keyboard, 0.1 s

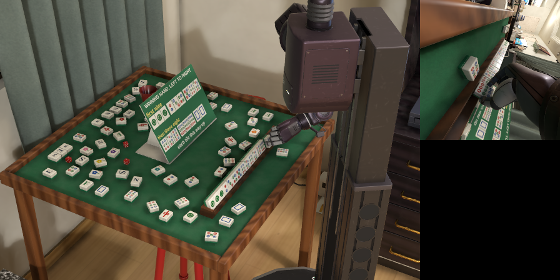R 198 1319 1904, -73 54 41, -48 0 -87, 13, tips 14 21 104, 14 56 105, 6 38 53, -8 36 46, -19 35 43. Base. Camera 1367, 0 57 82, 100 0 0

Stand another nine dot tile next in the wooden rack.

> a1 f1 x13
